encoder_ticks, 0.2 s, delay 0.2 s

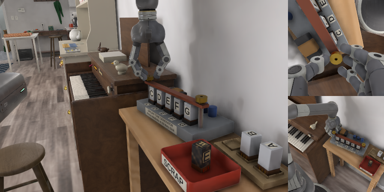R joints -68 43 -68 102 22 78 154, 563 177 938, 0 0 -100, -98 19 0, 30, tips 0 -27 176, 30 17 176, 0 27 179, -30 16 177. Torso joints 692. Camera 436 -642 1130, 12 94 -32, 99 -14 -4
1274,2541,1274,3211,2299,2937,3805,30,0,-27,176,30,17,176,0,27,179,-30,16,177,692

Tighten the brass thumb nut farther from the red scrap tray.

1343,2453,1405,3211,2204,2864,3461,46,0,-35,176,30,33,177,0,33,178,-30,33,178,691
